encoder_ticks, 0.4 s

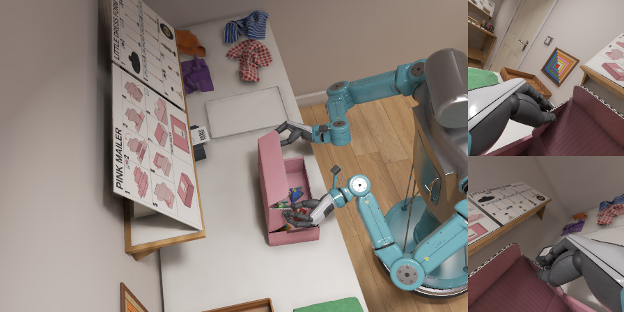R joints 72 26 -60 117 -15 -99 149, 656 -130 983, 91 35 -22, 36 -93 0, 1, tips 16 38 124, 20 54 125, 4 54 126. L joints 69 25 -57 117 -17 -98 146, 657 133 980, 91 -35 -23, -36 -93 0, 0, tips 16 -40 125, 23 -56 127, 5 -55 126. Torso joints 157. Base. Camera 757 801 2213, 2 -59 -80, -98 13 -12
2869,2341,1365,3382,1874,924,3742,1,16,38,124,20,54,125,4,54,126,2835,2330,1403,3381,1856,938,3710,0,16,-40,125,23,-56,127,5,-55,126,157,0,0,2048

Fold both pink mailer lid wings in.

2712,2317,1401,3451,1739,935,3699,0,17,49,119,20,45,122,5,48,123,2708,2325,1405,3452,1743,946,3698,0,17,-55,120,20,-41,122,5,-50,124,157,0,0,2048
